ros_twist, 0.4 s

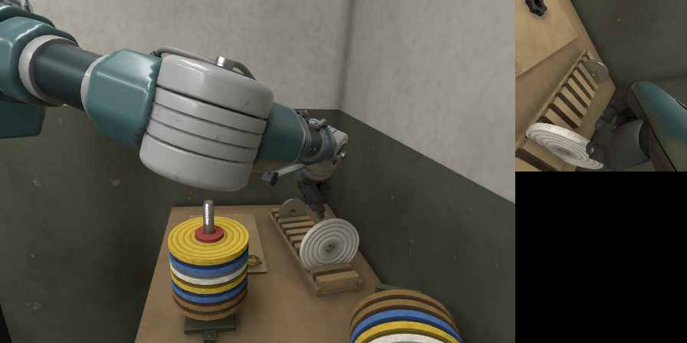R 593 -218 187, 37 -10 -92, 26 97 0, 8, tips 15 30 125, 16 62 125, 6 44 75, -10 40 66, -22 39 60. Base. Camera 135 -718 527, 48 80 -36, 86 -50 4

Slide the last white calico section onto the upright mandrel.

twist: {linear: {x: 0.002, y: -0.003, z: -0.008}, angular: {x: 0.00, y: 0.00, z: 0.00}}
gripper: {position: 0.008}
thumb: {thumb_x: 0.000, thumb_y: 0.000, thumb_z: 0.000}
index: {index_x: 0.000, index_y: 0.000, index_z: 0.000}
middle: {middle_x: 0.000, middle_y: 0.000, middle_z: 0.000}
ring: {ring_x: 0.000, ring_y: 0.000, ring_z: 0.000}
little: {little_x: 0.000, little_y: 0.000, little_z: 0.000}
cmd_vel: {linear: {x: 0.000, y: 0.000}, angular: {z: 0.000}}
